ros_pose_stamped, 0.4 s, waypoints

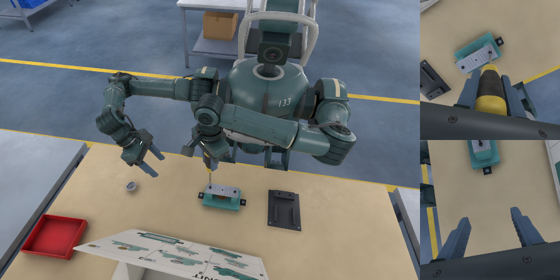R 325 -321 148, 0 51 -86, 100 1 0, 60. L 329 -142 210, -1 0 -100, -68 -74 0, 29. Base. Camera 758 -59 790, -66 -13 -74, -18 98 -1
right_pose: {position: {x: 0.3247, y: -0.3214, z: 0.1481}, orientation: {x: -0.680, y: -0.684, z: -0.187, w: 0.185}}
right_gripper: {position: 0.0601}
left_pose: {position: {x: 0.3286, y: -0.1421, z: 0.2102}, orientation: {x: 0.932, y: -0.363, z: -0.005, w: 0.000}}
left_gripper: {position: 0.0288}
base: {forward: 0.0000, left: 0.0000, turn_left: 0.000}

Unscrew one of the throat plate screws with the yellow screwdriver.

right_pose: {position: {x: 0.3248, y: -0.3207, z: 0.1487}, orientation: {x: -0.680, y: -0.684, z: -0.187, w: 0.185}}
left_pose: {position: {x: 0.3268, y: -0.1438, z: 0.2060}, orientation: {x: 1.000, y: -0.028, z: -0.001, w: 0.000}}
left_gripper: {position: 0.0000}
base: {forward: 0.0008, left: 0.0000, turn_left: -0.001}
